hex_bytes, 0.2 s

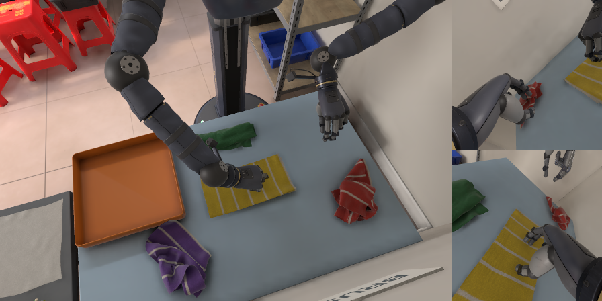R 46 811 293, 0 100 0, 96 0 29, 55, tips 15 11 124, 24 82 125, 6 81 125, -10 41 66, -22 39 60. L 290 714 417, 13 91 -40, -9 41 91, 25, tips 15 -26 124, 24 -67 126, 6 -67 126, -10 -40 66, -21 -39 60. Base. Camera 847, -3 89 45, 100 3 0

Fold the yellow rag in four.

7FE7FC86A80580A7FF6CA800800800800800800800800800800800800800800800800800800800800800BCD800800800800800800800800800800800800800800800800800800
